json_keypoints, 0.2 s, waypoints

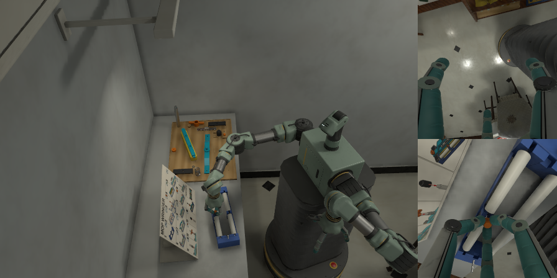R 600 -62 83, 0 0 -100, -99 17 0, 10, tips 0 -13 145, 11 7 146, -11 6 145. L 253 360 329, 0 0 -100, 0 -100 0, 142, tips 0 82 147, 71 -41 147, -71 -41 147. Base. Camera 858 898 1624, -18 -68 -71, -95 31 -6
{"right": {"points": [600.7, -62.0, 202.5, 615.1, -64.6, 82.5, 585.5, -59.5, 82.6], "thumb": [0.0, -12.8, 145.2], "index": [11.5, 6.6, 145.7], "middle": [-11.5, 6.1, 144.8]}, "left": {"points": [253.4, 360.4, 449.1, 253.2, 279.2, 329.2, 253.2, 441.3, 329.0], "thumb": [0.0, 82.0, 146.6], "index": [71.1, -41.0, 146.5], "middle": [-71.1, -41.0, 146.5]}, "base": [0.0, 0.0, 0.000]}

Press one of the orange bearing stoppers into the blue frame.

{"right": {"points": [599.3, -62.0, 196.2, 610.1, -64.0, 76.3, 590.4, -60.6, 76.1], "thumb": [-1.0, -0.9, 138.6], "index": [0.5, -1.4, 138.8], "middle": [-0.3, -2.6, 137.1]}, "left": {"points": [253.3, 360.3, 449.1, 253.2, 279.2, 329.2, 253.2, 441.3, 329.1]}}
